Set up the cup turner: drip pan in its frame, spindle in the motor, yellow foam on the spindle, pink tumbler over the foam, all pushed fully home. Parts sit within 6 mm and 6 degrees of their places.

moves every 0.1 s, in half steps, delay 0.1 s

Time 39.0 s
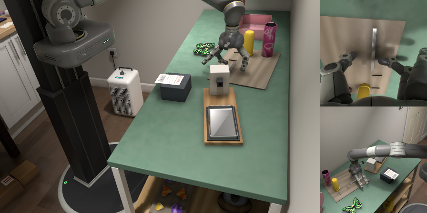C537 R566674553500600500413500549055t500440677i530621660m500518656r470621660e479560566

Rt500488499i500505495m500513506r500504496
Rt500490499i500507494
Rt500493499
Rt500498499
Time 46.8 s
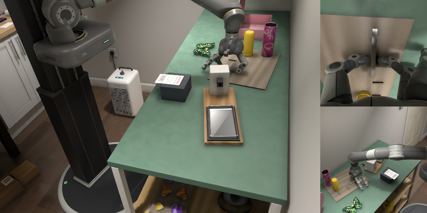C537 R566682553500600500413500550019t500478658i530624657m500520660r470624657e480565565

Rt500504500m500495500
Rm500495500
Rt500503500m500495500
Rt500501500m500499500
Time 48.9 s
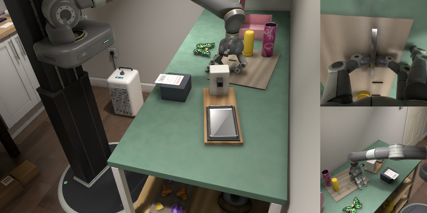C537 R566683554499600500413499549008t500483658i530604672m500513660r470604672e481566565

R501484499t500508496i500497502m500487493r500497502
R501478499t500509495i500496502m500486492r500496502
R499474499t500510495i500495503m500486492r500495503
R499462499i500495502r500495502
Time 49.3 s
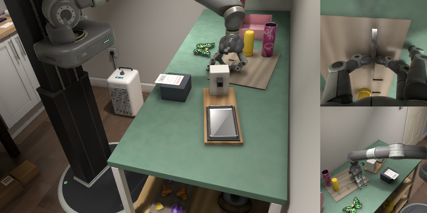C537 R566679553500600500413500550006t500483657i530600674m500513659r470600674e480564565

R499446496500498500500i500496502r500496502
R494426486497494500500i500497501
R492410474496492501500
R490404462494490503500
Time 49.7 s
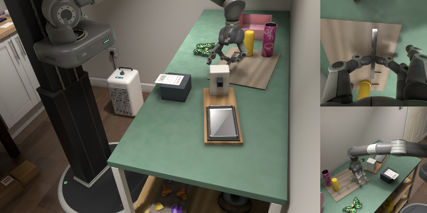C537 R565666551500600499412501547006t500484657i530595676m500513660r470596676e477555566

R488406450494488503500
R485412442494486503500
R484418435491486503500
R481424426491486503500
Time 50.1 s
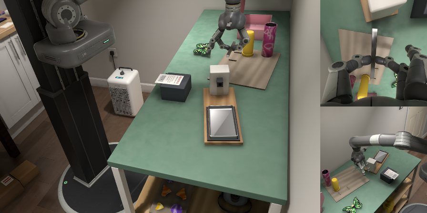C537 R562645540500600494408502538006t500484657i530595676m500513660r470595676e473542564

R481432421493484504500
R478442412493484504500
R477454408493484501500
R477466402493486501500
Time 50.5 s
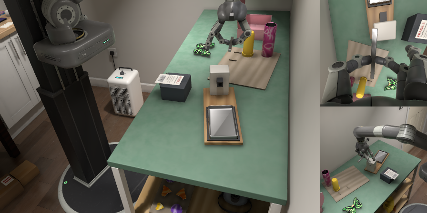C537 R558631521499599489404502526006t500484657i530595676m500513660r470595676e470532560

R475476401491484503500
R474492399491484503500
R474506399490484501500
R474524402490482501500
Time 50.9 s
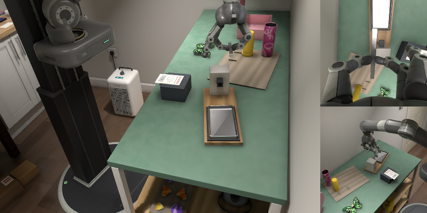C537 R552628499499599483401502514006t500484657i530595676m500513660r470595676e470527554

R475538406490482501500
R478554415490482501500
R479568425490482501500
R482580442490482501500
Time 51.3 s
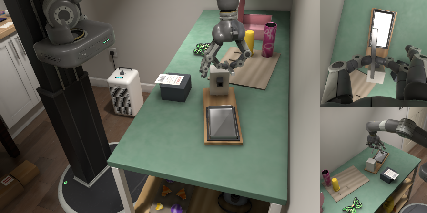C537 R547638479501597477400501500006t500484657i530595676m500513660r470595676e473529549

R489582463490482501500
R493572484490484501500
R496556501493486501500
R499530507
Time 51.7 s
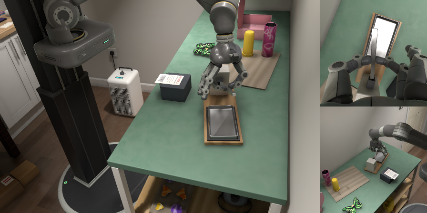C537 R545654471503596470401499487006t500484657i530595676m500513660r470595676e478537547

hold
hold
R500500500
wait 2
R499500501
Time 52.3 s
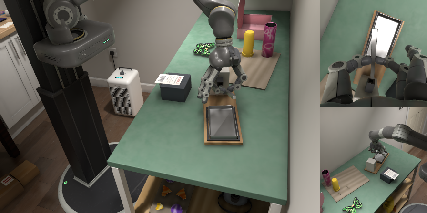C537 R545656472503595470401498485006t500484657i530595676m500513660r470595676e479539549

R500500506499500499500
R500502508
R498502510497500500500
R498502510
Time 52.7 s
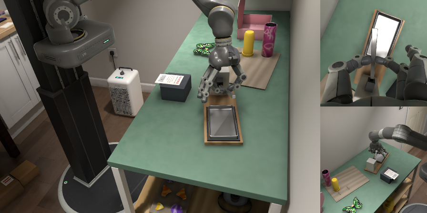C537 R545657473504595469401499485006t500484657i530595676m500513660r470595676e479539550

R500500508
R501498504
R503496503
R503494503
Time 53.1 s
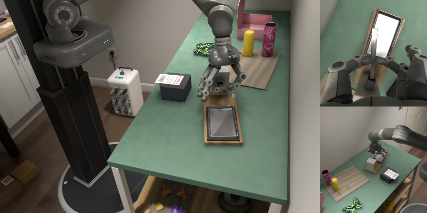C537 R545657475503595468401499485006t500484657i530595676m500513660r470595676e478540551

R503494503
R500498500506506500500
R496504499513510499500
R493508496514510497500
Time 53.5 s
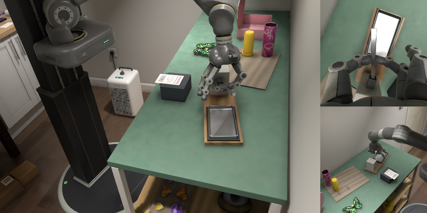C537 R545656475503596471401499488006t500484657i530595676m500513660r470595676e478539551

R493506496513512499500
R493506499513512499500
R493508499514512497500
R493508499514512497500
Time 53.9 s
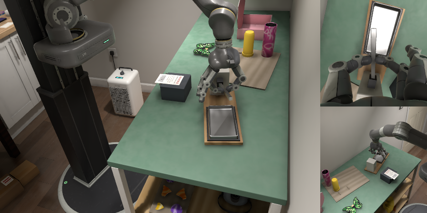C537 R544658475502598480400501496006t500484657i530595676m500513660r470595676e479538544

R493508499513510499500
R493506499513510499500
R493506501513510499500
R493506501513510499500
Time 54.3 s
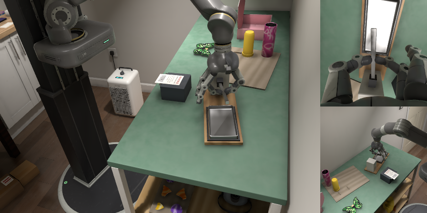C537 R542660475502599490400503505006t500484657i530595676m500513660r470595676e480536538

R493508504510510499500
R494508506507508499500
R496506507507504499500
R498502510
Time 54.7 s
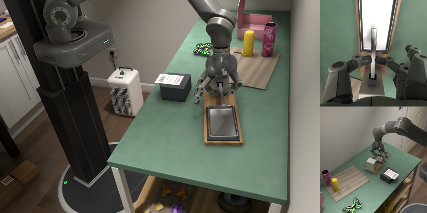C537 R541661476503600496401503511006t500484657i530595676m500513660r470595676e480535534

R498502510501502501500
R500502511
R500500511
R500500511
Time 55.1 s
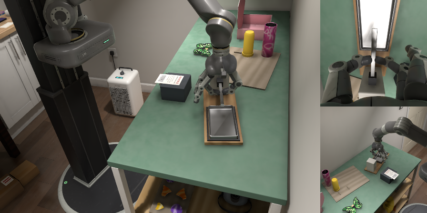C537 R541662479502600498401502512006t500484657i530595676m500513660r470595676e480535534

R500500511
R503500511
R503500511
R500500511
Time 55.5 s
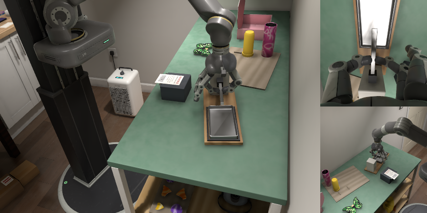C537 R541662481502600498401502512006t500484657i530595676m500513660r470595676e480535536

R500500511
R501500510
hold
hold
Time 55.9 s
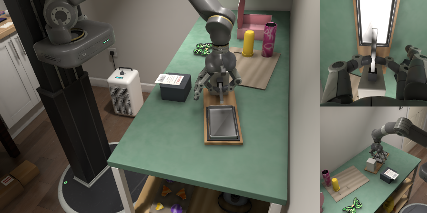C537 R541662483502600498401502512006t500484657i530595676m500513660r470595676e480535537

Rt500507497m500487494r500499500
Rt500497508i500499501m500500508r500498501
Rt500466522i500497501m500533521r500497501
Rt500439521i500496502m500558521r500497502
Rt500431510m500563512r500497502
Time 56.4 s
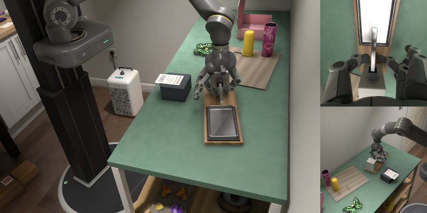C537 R541662483502600498401502512037t500469673i530593677m500529676r470593677e480534537

Rt500454500i500498501m500546499r500498501
Rm500525495
Rt500491497m500512496
Rt500494498
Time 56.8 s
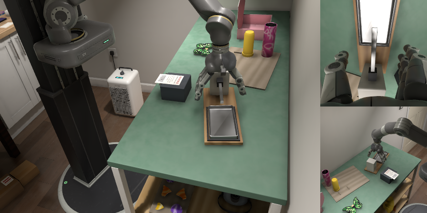C537 R541662483502600498401502512150t500413678i530591678m500586680r470591678e480535537

R500494500t500502498i500493500m500496499r500493500
R500478500t500509499i500488500m500489499r500488500
R499462501t500510499i500488500r500489500
R500448503501500499500t500509499i500489499m500490499r500489499
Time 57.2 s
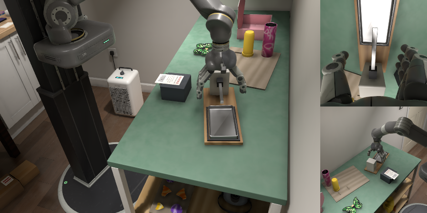C537 R542659483502600498401502512140t500417677i530581678m500580679r470581679e479533537

R503438509503504497500t500507500i500489500m500489500r500489500
R508428523507510493500t500507500i500489500m500488500r500489500
R515430538513514490500t500506500i500488500m500488500r500488500
R519442551519520487500t500507499i500488500m500488500r500489500
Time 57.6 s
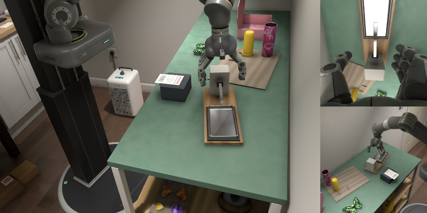C537 R543645487507600502402506517119t500426677i530568678m500567678r470568678e473525538

R522458560520522486500t500507499i500488500m500488500r500489500
R526470570519522485500t500508499i500488500m500488500r500488500
R528476579520522483500t500509500i500488500m500488500r500488500
R530482585520522483500t500510500i500489500m500489500r500488500
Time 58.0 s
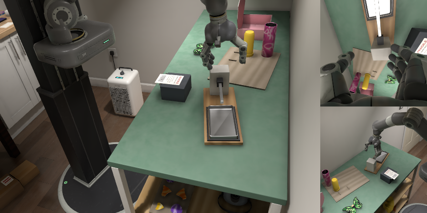C537 R548636502519597513407513535096t500434676i530553678m500553678r470554678e467516539

R530490588520522486500t500511500i500495500m500495500r500495500
R532494589520522486500t500511500i500496500m500496500r500495500
R530498591519520485500t500511500
R529502589517520483500t500505500i500499500m500499500r500499500
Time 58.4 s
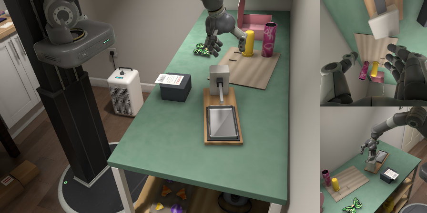C537 R556634522533592523417517552077t500445676i530545678m500545678r470545678e462512542

R527504591519520485500t500504500i500496500m500496500r500496500
R529508592517520486500i500499500m500499500r500499500
R529510592516520485500t500505500
R527514591517520483500t500503500i500499500m500499500r500499500e500508523
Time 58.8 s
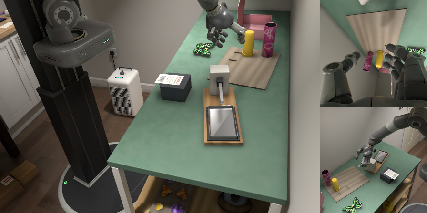C537 R563635542547584528428518567070t500450676i530543678m500543678r470543678e460511545

R527516588519520485500t500508499i500496499m500496499r500496499e504514527
R527520585519520485500t500502500i500501500m500501500r500501500e505520531
R526520581516520485500t500501500e505528542
R522524574516520485500e504538567
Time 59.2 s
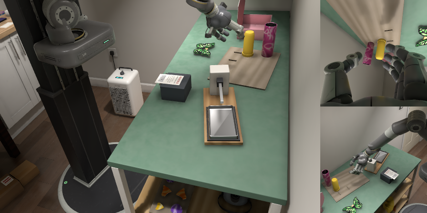C537 R569638562560574530442514580064t500455676i530542678m500542678r470542678e460514551

R523526570516518485500i500501500m500501500r500501500e499552588
R526532567517520483500
R528538565519522482500
R526542555517522480500
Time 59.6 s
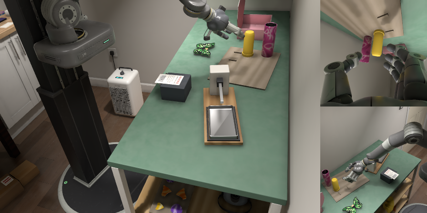C537 R574645577572563529456509589066t500454676i530544678m500544678r470543678e461524566

R524546544516520482500
R522544531513518485500
R518538519511514489500
R510524507506508492500
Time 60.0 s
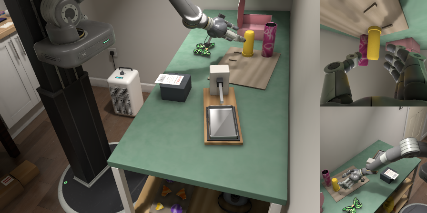C537 R580654587582552525470502595066t500454676i530544678m500544678r470543678e461540581

hold
R500500500500500497500
hold
R500500500500500500500
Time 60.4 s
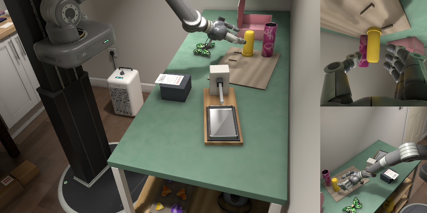C537 R580656587584549524472501596066t500454676i530544678m500544678r470543678e461546584

hold
R500500500
R510506502
R524514504
R532520507
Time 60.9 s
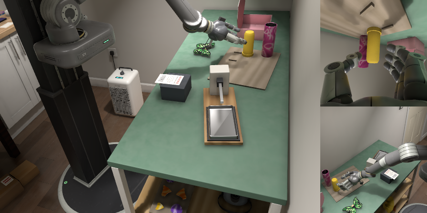C537 R582657588584549524472501596066t500454676i530544678m500544678r470543678e461547584

R537522509
R537520509
R535522507
R531520509
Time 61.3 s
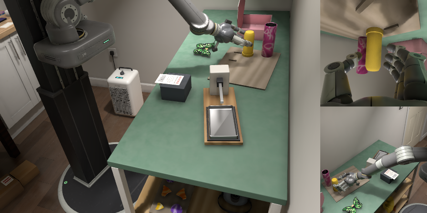C537 R590662590584549524472501596066t500454676i530544678m500544678r470543678e466554582

R527514507
R516508504
hold
hold
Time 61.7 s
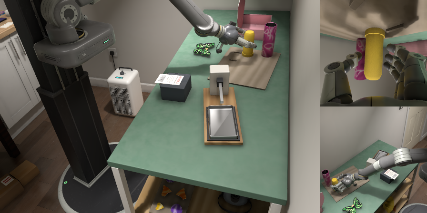C537 R595665591584550524472501596066t500454676i530544678m500544678r470543678e469560581

hold
hold
Rt500505500i500495500m500495500r500495500
hold
Rt500505500i500495500m500495500r500495500
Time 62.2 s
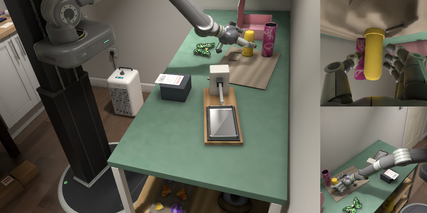C537 R595665591584549524472501596062t500456676i530542678m500542678r470542678e469560581

Rt500505500i500495500m500495500r500495500
Rt500505500i500495500m500495500r500495500
Rt500505500i500495500m500495500r500495500
Rt500505500i500495500m500495500r500495500
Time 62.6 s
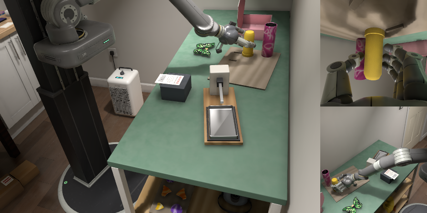C537 R595665591584549524472501596051t500461676i530536678m500536678r470536678e469560581

Rt500505500i500495500m500495500r500495500
Rt500500499i500495500m500499500r500495500
Rt500499500i500499500m500501500r500495500
Rr500495500
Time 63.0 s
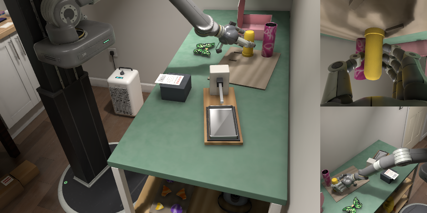C537 R595665591584549524472501596047t500463676i530532678m500534678r470530678e469560581

Ri500501500r500495500
Rt500501500i500499500m500499500r500499500
Rt500504499i500497499m500497499r500499499
R501496499t500505499
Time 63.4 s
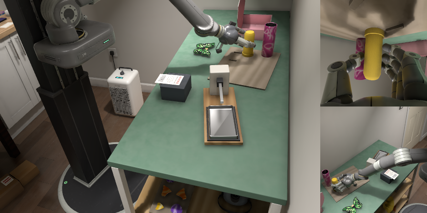C537 R595665591584549524472501596049t500462676i530532678m500534678r470527678e469560581

R501482499
R499464496501502501500r500498500
R496450484507506504500
R495442472511512509500
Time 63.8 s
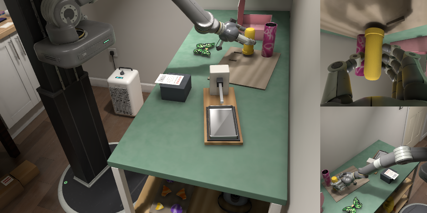C537 R595659590584550523473499596046t500464676i530531678m500533678r470527678e468556580

R495442458515518513500m500498500
R493446448521520516500
R491450442522522517500
R489450435521524519500
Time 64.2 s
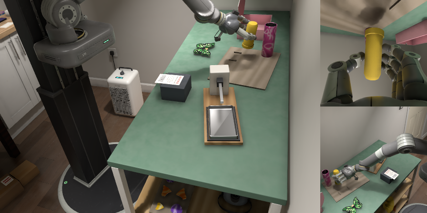C537 R593647580581555519488484598045t500464676i530531678m500532678r470527678e468541572

R486452432521524519500
R484454426522522517500
R482456419524522519500
R480458416524522519500
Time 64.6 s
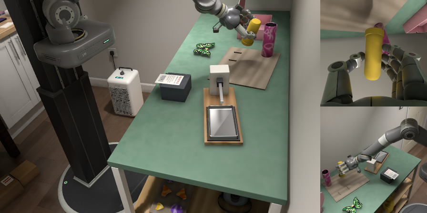C537 R590637565577562514508468594044t500464676i530530678m500532678r470527678e468525556

R478460418520520517500t500504499i500498500r500498499
R475466421520520517500
R475472423520520514500
R477476425517518514500
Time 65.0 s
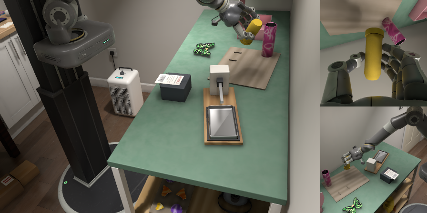C537 R585629547571569513528456585044t500465675i530530678m500532678r470526678e465514533

R475480429517516514500i500498500
R475480426518516513500
R472482423518516513500
R468484419517518514500
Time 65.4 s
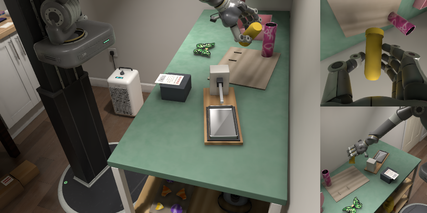C537 R579625531566574513543449575043t500465675i530530678m500532678r470526678e461509513

R465488413518520516500e466496405
R461490409521520516500e461502403
R457494405522520517500e458504406
R453498403522520517500e458508412
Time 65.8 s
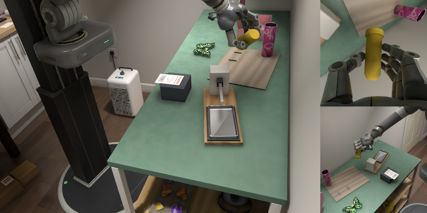C537 R571622512559579514559445559043t500465675i530530678m500532678r470526678e454507493

R454502405522522517500e458512418
R453508406524522516500e460514425
R451512405524522516500e461516432
R449516408522522517500
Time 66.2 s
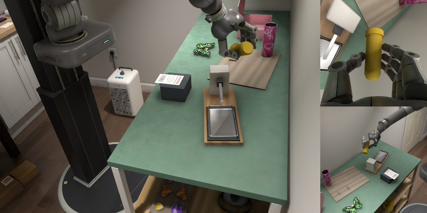C537 R560623492552583518574445539043t500465675i530530678m500531678r470526678e444509476

R447520409524522519500
R448522413524522519500
R450526415522524517500
R448530419522524517500
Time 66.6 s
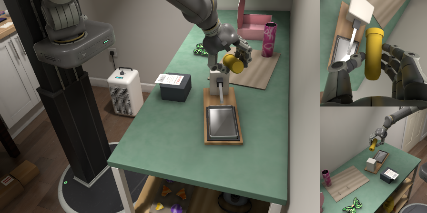C537 R549627472544586525586451515043t500465675i530530678m500531678r470526678e437513464

R450532423522522517500
R453536429522522517500
R457538436522522517500
R461538443521522519500
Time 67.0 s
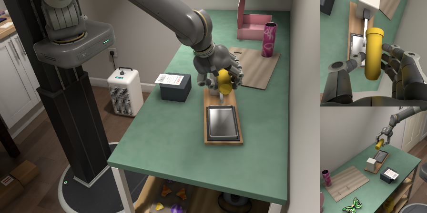C537 R538635456538587532592462492043t500465675i530530678m500531678r470526678e432519454

R464538449521524519500
R471538459521524516500
R476538467521522516500
R483534474518518516500
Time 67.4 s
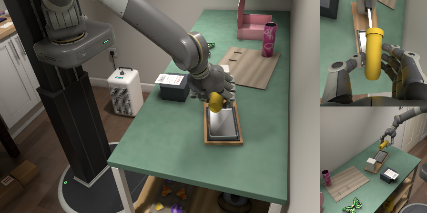C537 R530643445533585540593478470043t500465675i530530678m500531678r470526678e432527448

R492526486514516511500
R496516493510510507500
R497506497503504503500
hold
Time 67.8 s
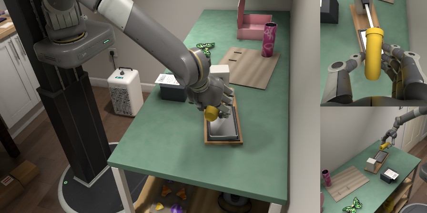C537 R529648442531583546591488459043t500465675i530530678m500531678r470526678e433533444

Ri500497499m500498500r500499500
R500500500500500500500
R500500500
hold
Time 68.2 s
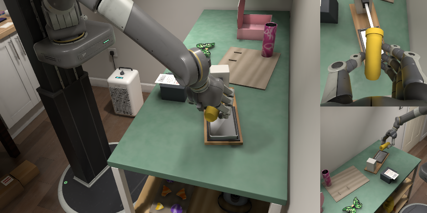C537 R528648442531584545591488459042t500465675i530529678m500531678r470526678e434533444

R501502501499500504500
R504506501494500508500
R508512503490500513500
R511518506486498520500
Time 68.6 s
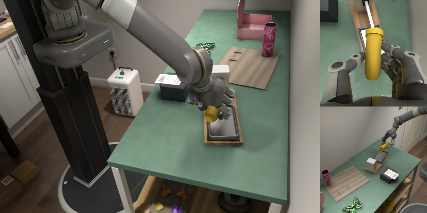C537 R529650442528586543591491460042t500465675i530529678m500531678r470526678e436533446

R513522507483498525500
R514522509480498525500
R513518507483500522500
R508510506486500517500
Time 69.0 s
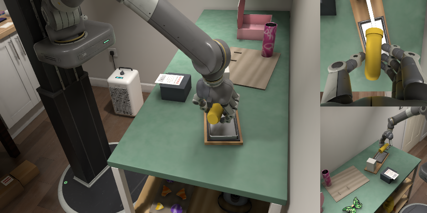C537 R531655444511594532592502461042t500465675i530529678m500531678r470526678e448533454

R503506506491498511500
hold
R499500501499500501500
hold
